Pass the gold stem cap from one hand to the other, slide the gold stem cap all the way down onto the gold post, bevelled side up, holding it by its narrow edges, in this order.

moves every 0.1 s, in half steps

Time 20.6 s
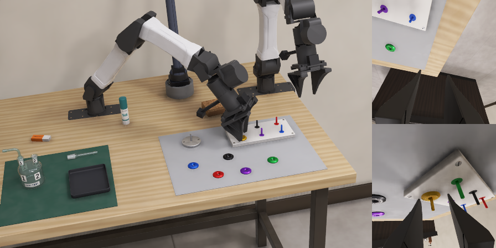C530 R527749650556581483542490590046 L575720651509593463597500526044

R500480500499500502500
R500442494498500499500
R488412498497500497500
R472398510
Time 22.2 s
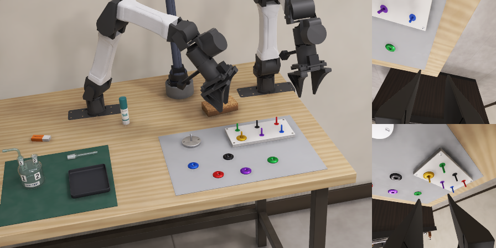C530 R513727657556581482542490590046 L575720651509593463597500526044

hold
hold
hold
hold
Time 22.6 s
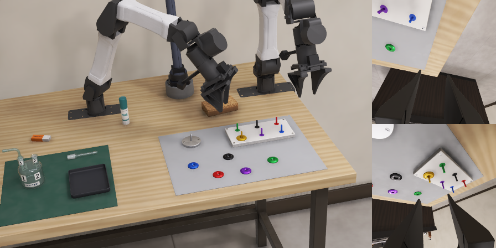C530 R513727657556581482542490590046 L575720651509593463597500526044

done
